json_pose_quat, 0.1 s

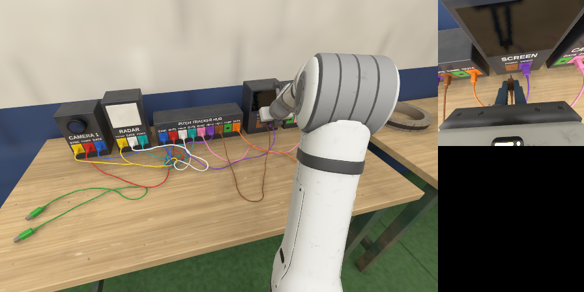R 674 -196 90, 64 0 -77, 0 -100 0, 12. Base. Head -12 38. Camera 9 132 530, 77 -16 -61, -20 -98 0
{"arm": {"position": [0.674, -0.196, 0.090], "rotation": [0.000, 0.941, -0.001, 0.337], "gripper": 0.012}, "base": [0.000, 0.000, 0.000], "head": [-0.202, 0.659]}

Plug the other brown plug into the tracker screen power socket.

{"arm": {"position": [0.687, -0.202, 0.072], "rotation": [-0.003, 0.941, 0.014, 0.339], "gripper": 0.000}, "head": [-0.201, 0.659]}
